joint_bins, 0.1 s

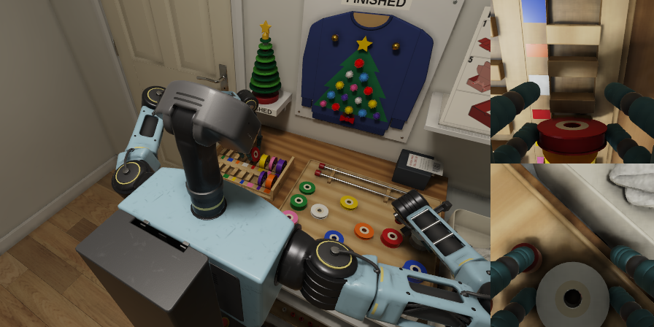R joints 79 82 -94 117 -134 73 -1, 486 -443 37, 42 -39 -82, -69 -73 0, 56, tips 18 -36 131, 19 36 131, -19 37 131, -19 -36 131. L joints 107 35 -118 79 -71 74 40, 553 204 68, 0 -3 -100, 100 4 0, 47, tips 19 32 131, 19 -32 131, -19 -34 131, -19 34 131. Torso joints 636. Base. Camera -216 -259 802, 63 40 -66, 51 -86 -4

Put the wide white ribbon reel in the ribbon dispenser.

128 128 128 128 128 128 128 116 128 129 128 128 125 128 128 125 128 128 131 128 128 129 128 128 128 128 127 109 128 128 128 128 128 128 128 128 128 128 127 127 128 128 128 128
